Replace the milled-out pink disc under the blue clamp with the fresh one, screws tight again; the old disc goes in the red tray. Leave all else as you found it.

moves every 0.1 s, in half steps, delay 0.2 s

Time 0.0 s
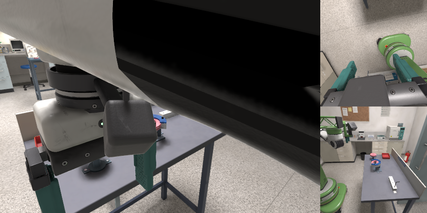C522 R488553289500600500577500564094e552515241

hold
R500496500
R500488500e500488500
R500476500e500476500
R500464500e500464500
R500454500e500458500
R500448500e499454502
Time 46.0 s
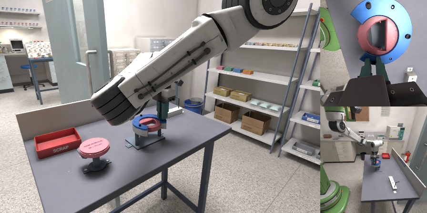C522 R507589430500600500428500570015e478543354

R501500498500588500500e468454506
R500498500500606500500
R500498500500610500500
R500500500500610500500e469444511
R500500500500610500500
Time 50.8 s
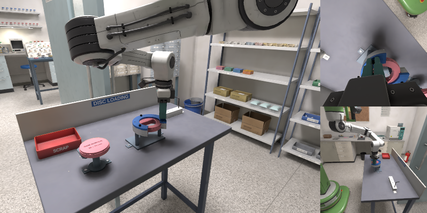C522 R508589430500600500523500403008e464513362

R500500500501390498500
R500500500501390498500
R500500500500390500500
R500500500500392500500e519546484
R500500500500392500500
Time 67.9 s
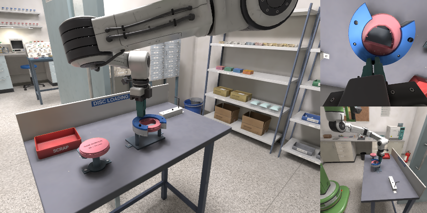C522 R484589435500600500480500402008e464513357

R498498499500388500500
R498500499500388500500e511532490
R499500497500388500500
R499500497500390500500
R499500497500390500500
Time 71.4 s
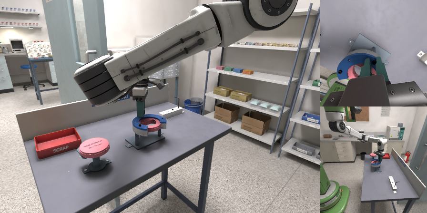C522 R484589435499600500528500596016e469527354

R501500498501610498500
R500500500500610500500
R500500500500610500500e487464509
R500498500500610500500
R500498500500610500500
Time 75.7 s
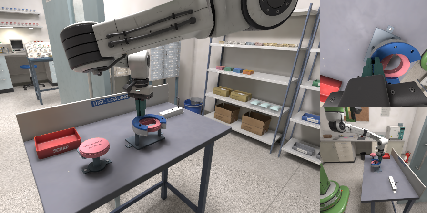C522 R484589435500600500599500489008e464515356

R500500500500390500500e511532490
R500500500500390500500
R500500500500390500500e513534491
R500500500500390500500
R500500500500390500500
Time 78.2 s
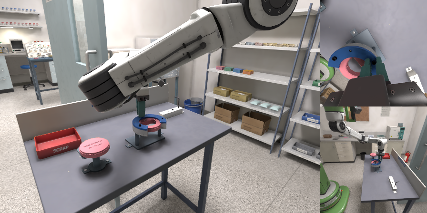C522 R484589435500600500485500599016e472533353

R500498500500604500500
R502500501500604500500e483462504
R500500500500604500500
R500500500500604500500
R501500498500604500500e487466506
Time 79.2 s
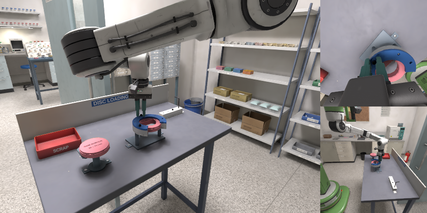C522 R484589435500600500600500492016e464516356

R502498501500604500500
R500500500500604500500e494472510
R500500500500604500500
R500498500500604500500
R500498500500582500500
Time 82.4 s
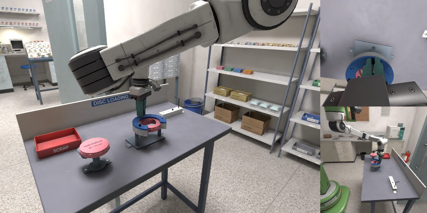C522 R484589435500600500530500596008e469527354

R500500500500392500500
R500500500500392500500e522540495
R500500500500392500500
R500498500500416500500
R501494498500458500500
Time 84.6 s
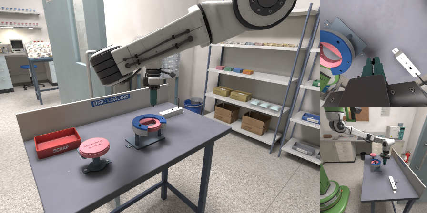C522 R499585461500600500508500600008e471525383

R538528564500602500500e527496571
R539530567502602501500e528490572
R540530572502598501500e535488576
R542532576502590501500e543492579
R543532574500578500500
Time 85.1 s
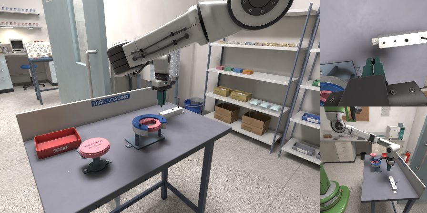C522 R508592476500600500579500562008e477524398

R533532556500554500500
R522528537502532501500
R510518518503514499500
hold
R500500500500500500500
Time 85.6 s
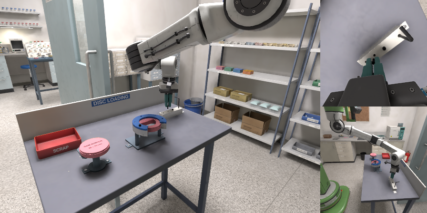C522 R517600492500600500599500514008e489524415

hold
hold
R501512498
R501528498
R501534498
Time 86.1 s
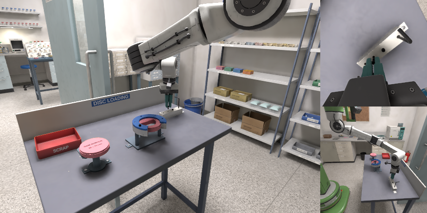C522 R517600492500600500599500513008e489524416

R501528498
R499514497
R500504500
hold
hold
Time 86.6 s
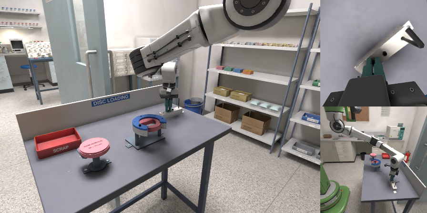C522 R517607491500600500599500514008e491528415

R500498500500500500514
hold
hold
hold
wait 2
R499496497
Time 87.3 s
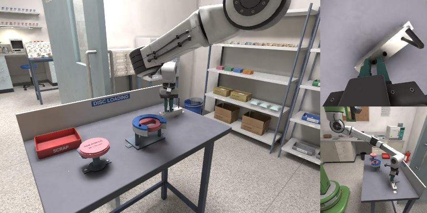C522 R517607492500600500599500513022e491528416

R499474494
R496450488500502500500e476472490
R486440465500518500500
R477448439500536500500
R468458416500560500500
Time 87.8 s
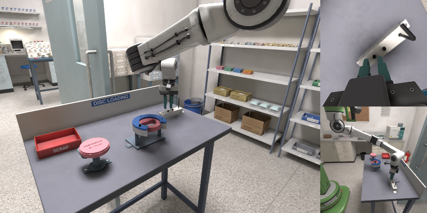C522 R515598488500600500600500508022e486523412

R463464404500580500500e438470419
R463468401497596501500e441462416
R465470405497604501500e449460419
R466472411498608499500e457460419
R467474413498608499500e463458420
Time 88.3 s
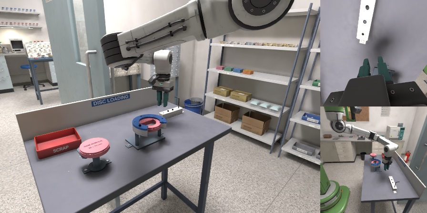C522 R506589464500600500580501439022e471515391

R468476416500608500500e469456422
R469478417500608500500
R466482415499608502500
R465484412499606502500
R466486408498602499500e493482399
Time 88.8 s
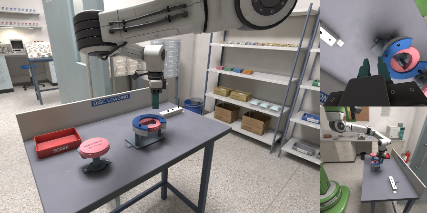C522 R497583442500600501493501400022e462504369

R464486402498598499500e503502386
R462486403500584500500e512508383
R464490407500568500500e517500386
R473510429500544500500e519508420
R484534457499524502500
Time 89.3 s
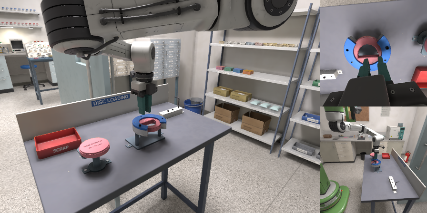C522 R488579419500600501427500432022e462502346

R493546481
R497544493
R501528498498500499500
hold
R500500500500500500500
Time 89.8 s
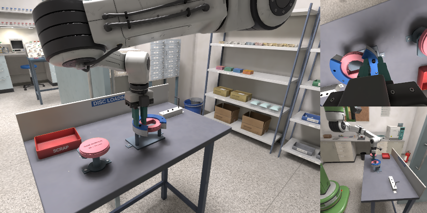C522 R485589411500600500417500445022e466507334

hold
R499500502500500500478
hold
hold
R501498498
hold
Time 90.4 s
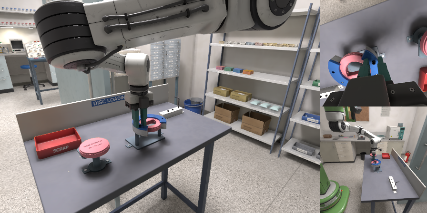C522 R485589411500600500417500445022e465507334

hold
hold
hold
R500500500500494500500
R500500500500460500500
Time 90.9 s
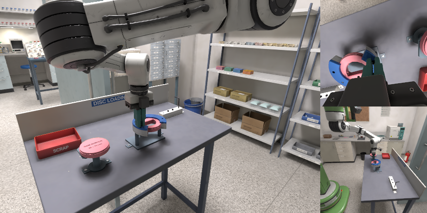C522 R485589411500600500417500445008e466507334

R500500500500418500500
R500500500500394500500
R500500500500388500500
R500500500500388500500
R500500500500390500500
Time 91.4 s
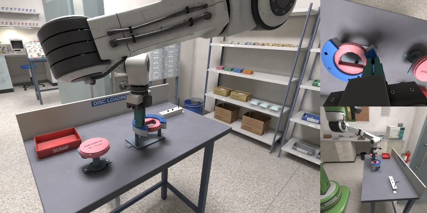C522 R485589411500600500472500404008e468515332

R498500499500390500500
R498500499500388500500
R498500499500388500500
R498500499500388500500
R499500497500388500500
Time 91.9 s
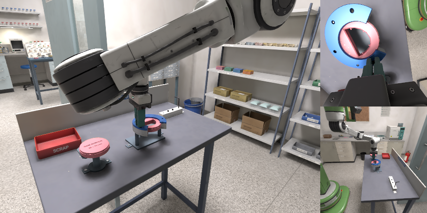C522 R485589411500600500567500426008e475528329

R499500497500388500500
R499500497500390500500e528544501
R501500498500390500500e514522500
R501500498500388500500e507510500
R501500498500388500500e504506500
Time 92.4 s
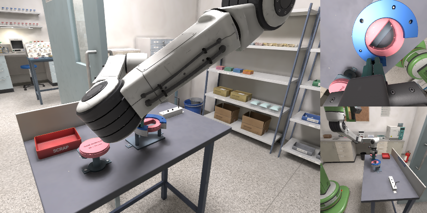C522 R485589411500600500598500518008e481540329

R501500498500388500500e503502499
R501500498500390500500e497494498
R501500498501390498500e497494498
R501500498501390498500e500500500
R501500498501388498500e500500500
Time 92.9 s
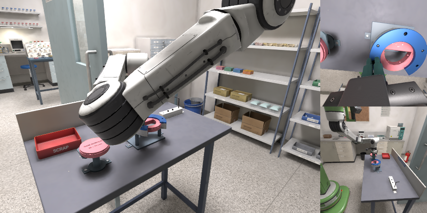C522 R485589411500600500536500593008e482540329

R501500498500388500500e497494501
R503500499500390500500e504504500
R503500499501390498500e506508501
R503500499501388498500e515524502
R502500501501394498510
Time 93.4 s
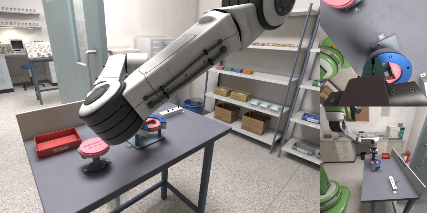C522 R485589411499600500440500580008e482541329

R502500501500430500508
R502500501500472500500
hold
R500500500501506498500
R500500500500540500500e483476494
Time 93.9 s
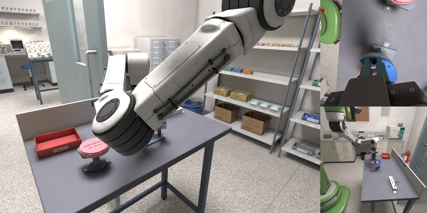C522 R485589411500600500408500539016e487547330

R498500499500582500500
R500498500500606500500
R502498501500610500500e463442496
R502498501500610500500
R500500500500610500500
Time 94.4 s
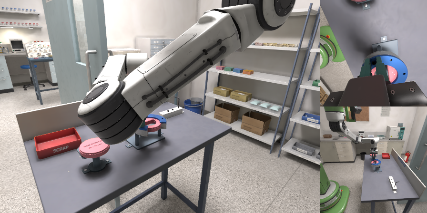C522 R485589411500600500455500589016e479536329

R500500500500610500500e470448503
R500500500500610500500
R500498500500610500500
R500498500500610500500e476450508
R500500500500610500500
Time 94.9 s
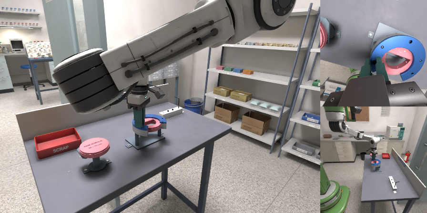C522 R485589411500600500551500586016e472523330

R500500500500610500500
R500498500498610499500e482454514
R500498500500610500500
R500498500500610500500
R501500498500610500500e487460513
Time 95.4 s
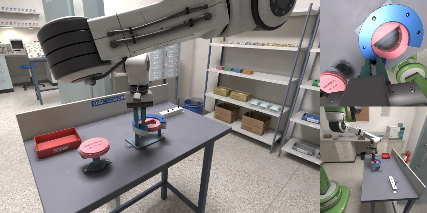C522 R485589411500600500600500503016e467511333

R500500500500610500500
R500500500500610500500e494478510
R500498500500610500500e498492503
R501500498500610500500e500496504
R502500501500610500500e501506498
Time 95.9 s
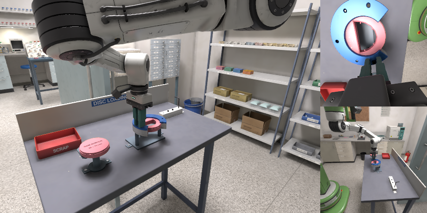C522 R485589411500600500556500417016e464503336

R502498501500610500500
R500498500500610500500e501504498
R500500500500610500500
R500500500500610500500e503512495
R500498500502604501500
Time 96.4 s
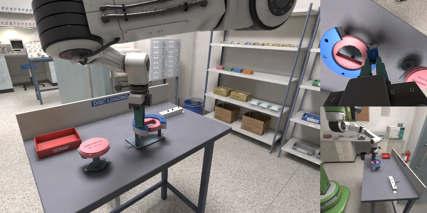C522 R485589411500600500460500408016e464503336

R501500498502570501500
R501500498500528500500
R500500500
R499498502500500500500
R500498500500500500484
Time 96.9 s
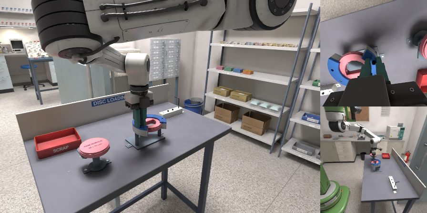C522 R485589411500600500420500440016e464503336

hold
hold
R500500500
hold
hold
R500500500500494500500
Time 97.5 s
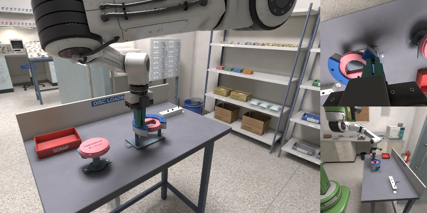C522 R485589411500600500420500440008e464503336

R500500500500460500500
R500500500500418500500
R500500500500396500500
R500500500500392500500
R500500500500390500500
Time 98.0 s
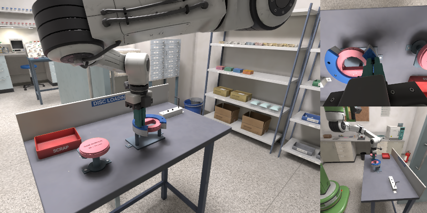C522 R485589411500600500449500414008e466508334

R500500500500390500500
R500500500500390500500
R500500500500390500500
R500500500500390500500
R500500500500390500500
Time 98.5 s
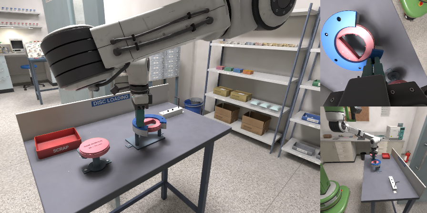C522 R485589411500600500536500407008e469517331

R500500500500390500500
R500500500500390500500
R500500500500392500500
R500500500502392501500
R500500500502390501500e523534498
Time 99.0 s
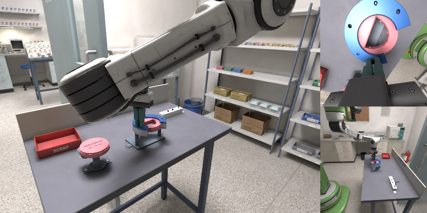C522 R485588411500600500600500490008e477534329

R500500500500390500500e510514499
R500500500500390500500e499500497
R500500500500390500500e501502498
R500500500500390500500e503506499
R500500500500392500500e499500497
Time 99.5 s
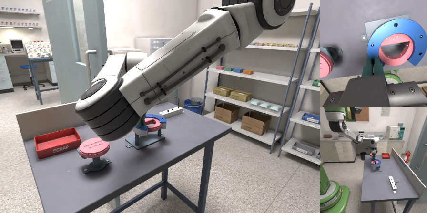C522 R485588411500600500562500579008e480538329

R500500500500392500500e495492497
R500500500500390500500e503504499
R500500500502390501500e504506498
R500500500502390501500e499498497
R500500500500390500500e507510500
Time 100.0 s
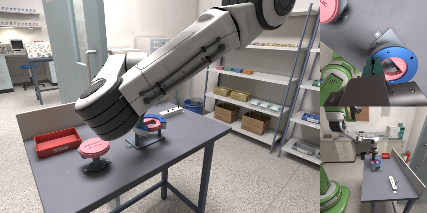C522 R485588411500600500467500594008e481539329

R500500500500396500510
R500500500502430501508e522530502
hold
R500500500500494500500
hold
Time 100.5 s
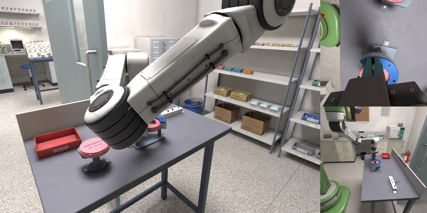C522 R485588411500600500409500541008e484543329

R500500500
R500500500500506500500
R500500500500540500500
R500500500500578500500e473460495
R500500500500598500500
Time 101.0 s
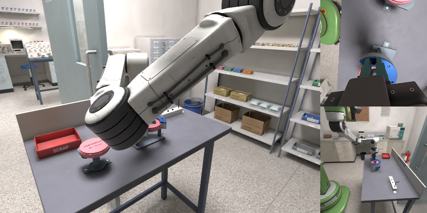C522 R485589411500600500411500545016e483542329

R500500500500604500500
R500498500500604500500e469448500
R501498498500604500500
R500500500500604500500
R502500501500604500500e474450505
